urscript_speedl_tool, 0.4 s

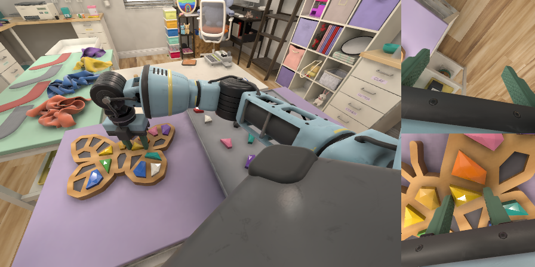R -213 394 324, 0 100 1, 100 0 1, 45. L -432 143 -108, 0 100 0, -73 0 -68, 110. Base. Head -43 46. Camera 429, 0 72 70, 100 0 0

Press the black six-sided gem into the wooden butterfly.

speedl(in_tool([0.000, -0.001, -0.006, 0.00, 0.00, 0.00]), a=5) # right
rq_move(128) # right
speedl(in_tool([0.000, 0.000, 0.000, 0.00, 0.00, 0.00]), a=5) # left
rq_move(0) # left
set_base([0.000, 0.000, 0.000])
set_head([0.00, 0.00])
